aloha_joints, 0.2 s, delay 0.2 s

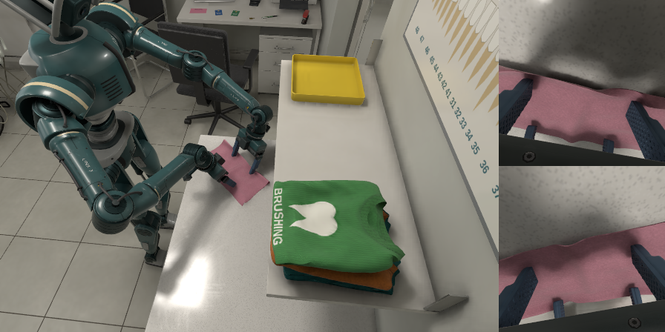R joints 64 48 -91 111 -126 53 27, 455 -127 928, 33 31 -89, -68 73 0, 100. L joints 74 -12 -98 21 -67 81 -107, 521 -62 927, -30 -27 -91, 68 -73 -1, 99. Torso joints 507. Base. Camera 597 -778 1813, -5 62 -78, 100 7 0
[1.299, -0.215, -1.717, 0.374, -1.178, 1.407, -1.873, 0.90, 1.124, 0.845, -1.596, 1.934, -2.200, 0.919, 0.479, 0.91, 0.507, 0.000, 0.000, 0.000]

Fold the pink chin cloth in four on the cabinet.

[1.295, -0.227, -1.718, 0.353, -1.178, 1.414, -1.879, 0.91, 1.135, 0.844, -1.594, 1.934, -2.179, 0.929, 0.473, 0.91, 0.507, 0.000, 0.000, 0.000]
